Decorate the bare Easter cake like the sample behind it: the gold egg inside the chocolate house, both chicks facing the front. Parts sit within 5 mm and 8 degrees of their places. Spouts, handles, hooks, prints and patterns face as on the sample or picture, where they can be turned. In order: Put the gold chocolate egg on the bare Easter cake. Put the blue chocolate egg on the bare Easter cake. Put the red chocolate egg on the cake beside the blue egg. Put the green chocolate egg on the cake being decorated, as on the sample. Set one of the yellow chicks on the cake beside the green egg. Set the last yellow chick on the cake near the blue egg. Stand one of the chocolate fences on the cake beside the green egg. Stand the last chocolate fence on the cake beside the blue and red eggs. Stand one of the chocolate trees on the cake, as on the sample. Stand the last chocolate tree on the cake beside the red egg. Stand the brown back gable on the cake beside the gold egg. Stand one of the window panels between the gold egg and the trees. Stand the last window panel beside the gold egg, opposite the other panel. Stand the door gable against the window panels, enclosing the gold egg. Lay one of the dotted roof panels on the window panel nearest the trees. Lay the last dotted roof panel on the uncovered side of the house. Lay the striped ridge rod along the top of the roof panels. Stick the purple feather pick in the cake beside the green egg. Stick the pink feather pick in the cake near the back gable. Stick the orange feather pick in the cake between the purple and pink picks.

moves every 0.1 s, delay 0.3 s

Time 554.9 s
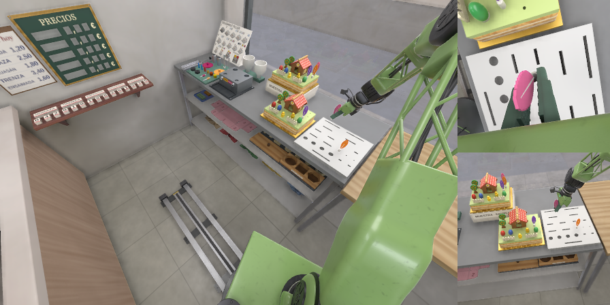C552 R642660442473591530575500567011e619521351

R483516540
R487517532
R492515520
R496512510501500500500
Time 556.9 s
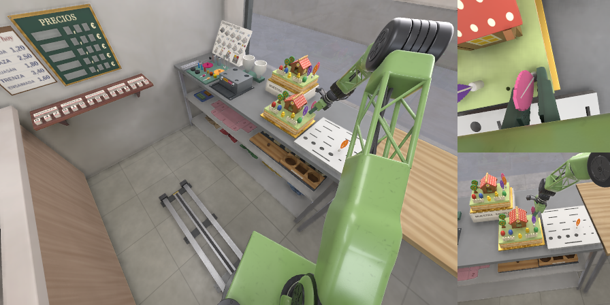C552 R629678473473591531574500567011e612544373

R500501500500500500508
R500500500
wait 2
R500499500
R500493500
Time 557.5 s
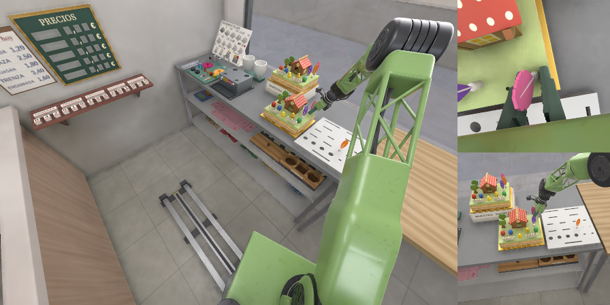C552 R629678472473591531575500567019e612544373

R500485500
R500471500
R500461500
R500459499
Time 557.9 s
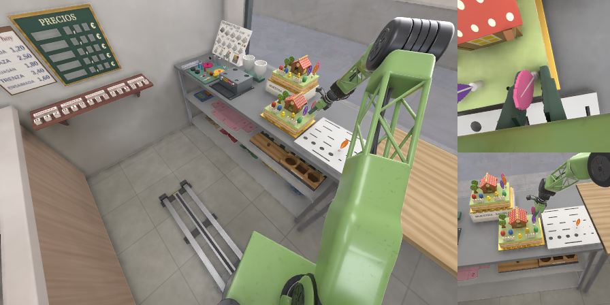C552 R628677472473591531574500567019e612544372

R501466498500500500504
R503478492
R507485482
R512491469
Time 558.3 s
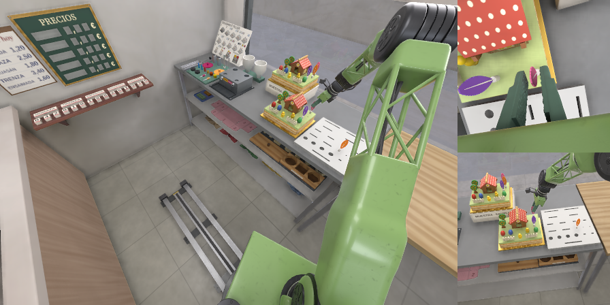C552 R629662472473591531575500567019e610535368

R516494457
R519496450
R519499448499500500500
R520502448
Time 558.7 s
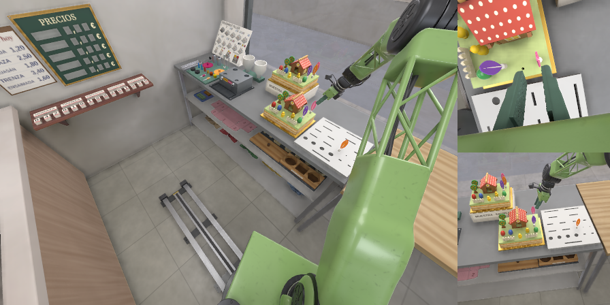C552 R631655467473591531575500567023e611527361

R520503448
R520504448
R519507447
R519510448
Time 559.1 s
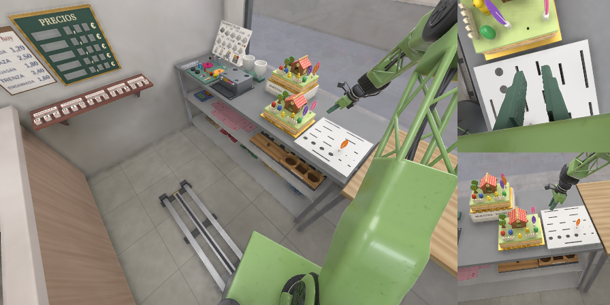C552 R639654446473591531575500566023e617518349

R519512450
R517515456
R513517464
R508517477
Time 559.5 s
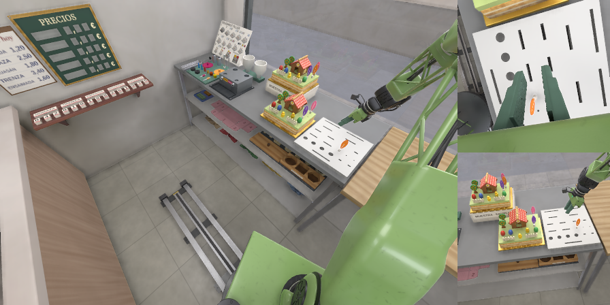C552 R648657420473591531575500566023e624511338

R504514489
R501508497500501500500
hold
hold
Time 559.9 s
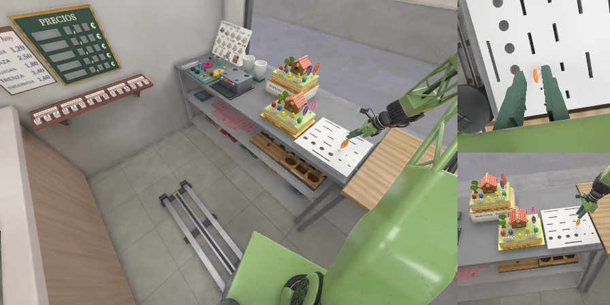C552 R654663405473591531575500566023e631511333

hold
R500507500
R500516500
R501529500
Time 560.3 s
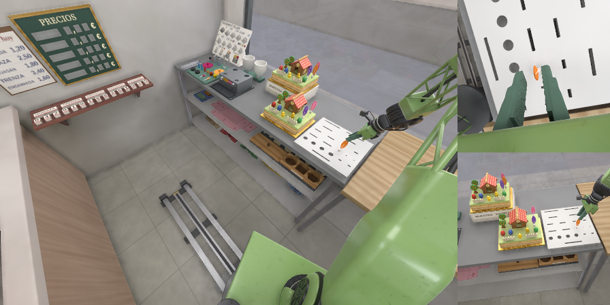C552 R654666404473591531575500566023e632512333

R500538500
R500541500
R500538500
R500527499
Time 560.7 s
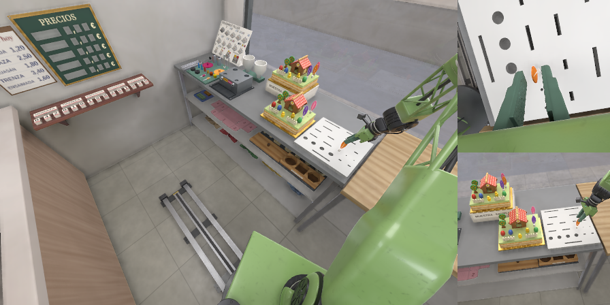C552 R654673404473591531575500566023e634516336

R500517500
R500507500
hold
hold
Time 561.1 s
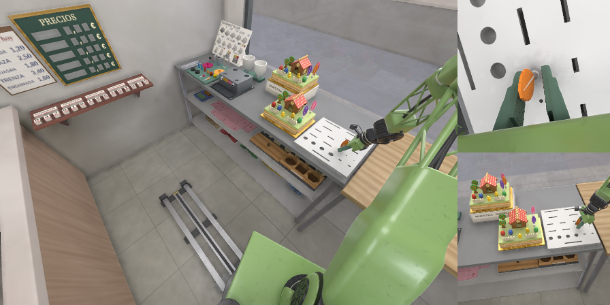C552 R654688404473591531575500566023e639527343

R500500500500500500486
hold
hold
hold
